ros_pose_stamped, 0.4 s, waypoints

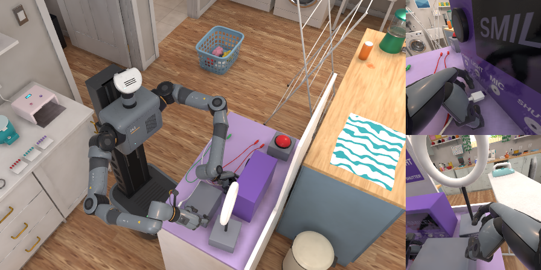R 650 -162 1023, -4 71 -70, 100 -3 -9, 15, tips 17 24 108, 26 69 109, 6 44 75, -13 40 67. L 631 121 850, 49 -3 -87, -5 -100 0, 24, tips 19 -18 108, 26 -73 109, 6 -44 74, -13 -40 65. Base. Camera 1092 -681 2421, -40 48 -78, 76 65 1
right_pose: {position: {x: 0.6499, y: -0.1618, z: 1.0226}, orientation: {x: -0.673, y: -0.629, z: -0.249, w: 0.298}}
right_gripper: {position: 0.0154}
right_thumb: {thumb_x: 0.0174, thumb_y: 0.0244, thumb_z: 0.1076}
right_index: {index_x: 0.0259, index_y: 0.0686, index_z: 0.1090}
right_middle: {middle_x: 0.0056, middle_y: 0.0440, middle_z: 0.0751}
right_ring: {ring_x: -0.0131, ring_y: 0.0405, ring_z: 0.0670}
left_pose: {position: {x: 0.6310, y: 0.1206, z: 0.8500}, orientation: {x: 0.968, y: -0.024, z: 0.251, w: 0.007}}
left_gripper: {position: 0.0242}
left_thumb: {thumb_x: 0.0189, thumb_y: -0.0176, thumb_z: 0.1077}
left_index: {index_x: 0.0264, index_y: -0.0728, index_z: 0.1085}
left_middle: {middle_x: 0.0056, middle_y: -0.0439, middle_z: 0.0736}
left_ring: {ring_x: -0.0131, ring_y: -0.0399, ring_z: 0.0654}
base: {forward: 0.0000, left: 0.0000, turn_left: 0.000}

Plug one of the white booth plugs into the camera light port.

right_pose: {position: {x: 0.6498, y: -0.1616, z: 1.0227}, orientation: {x: -0.674, y: -0.629, z: -0.249, w: 0.297}}
right_thumb: {thumb_x: 0.0173, thumb_y: 0.0244, thumb_z: 0.1076}
right_index: {index_x: 0.0259, index_y: 0.0687, index_z: 0.1091}
right_middle: {middle_x: 0.0056, middle_y: 0.0440, middle_z: 0.0754}
right_ring: {ring_x: -0.0131, ring_y: 0.0405, ring_z: 0.0674}
left_pose: {position: {x: 0.6350, y: 0.1216, z: 0.8689}, orientation: {x: 0.970, y: 0.087, z: 0.221, w: 0.055}}
left_gripper: {position: 0.0190}
left_thumb: {thumb_x: 0.0169, thumb_y: -0.0216, thumb_z: 0.1076}
left_index: {index_x: 0.0260, index_y: -0.0725, index_z: 0.1084}
left_middle: {middle_x: 0.0056, middle_y: -0.0439, middle_z: 0.0738}
left_ring: {ring_x: -0.0132, ring_y: -0.0399, ring_z: 0.0658}
